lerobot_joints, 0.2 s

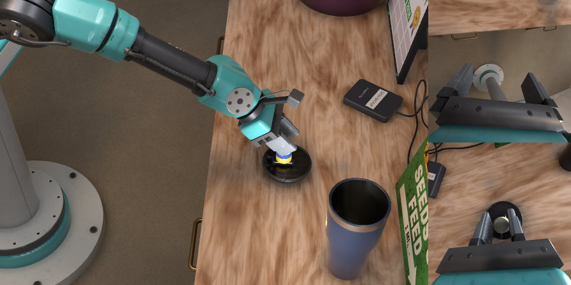R joints -1 61 67 127 -15 35, 859 -136 842, 67 6 -74, 9 -100 0, 31. L joints -9 16 123 -9 26 -169, 529 215 1023, 28 -31 -91, -9 -95 29, 94. Camera 989 -1033 1837, -20 64 -74, 96 28 -2
{"right_j1.pos": -0.6, "right_j2.pos": 61.0, "right_j3.pos": 66.5, "right_j4.pos": 127.5, "right_j5.pos": -15.2, "right_j6.pos": 34.7, "right_grip.pos": 33, "left_j1.pos": -9.3, "left_j2.pos": 15.7, "left_j3.pos": 122.9, "left_j4.pos": -9.3, "left_j5.pos": 25.6, "left_j6.pos": -168.6, "left_grip.pos": 100}

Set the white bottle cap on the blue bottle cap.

{"right_j1.pos": -0.6, "right_j2.pos": 61.2, "right_j3.pos": 66.4, "right_j4.pos": 127.4, "right_j5.pos": -15.3, "right_j6.pos": 34.7, "right_grip.pos": 30, "left_j1.pos": -9.3, "left_j2.pos": 15.7, "left_j3.pos": 122.9, "left_j4.pos": -9.3, "left_j5.pos": 25.6, "left_j6.pos": -168.6, "left_grip.pos": 100}
